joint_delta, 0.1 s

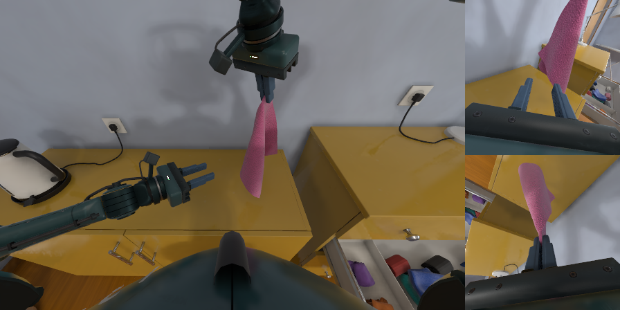R joints 129 17 -101 92 104 -99 -70, 467 -80 654, 32 -27 -91, 66 75 1, 3. L joints 32 64 -61 132 13 -11 45, 411 77 452, 57 -80 -19, -82 -58 0, 36. Torso joints 428. Base. Head 0 43. Camera 112 0 798, 73 0 -68, 0 -100 0

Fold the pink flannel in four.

R507517500538477527448497 L500500500500499500500500 B500500500 E500500
